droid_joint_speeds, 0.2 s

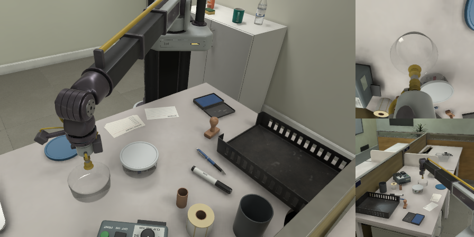R joints 20 89 250 226 0 -89 -123, 950 -326 83, 0 0 -100, -97 -22 0, 40. Torso joints 541. Camera 1437 -188 599, -79 15 -60, 14 99 6

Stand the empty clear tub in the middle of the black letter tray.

[0.00, -0.11, 0.007, 0.007, 0.00, 0.11, 0.00, 1.00, 0.000]
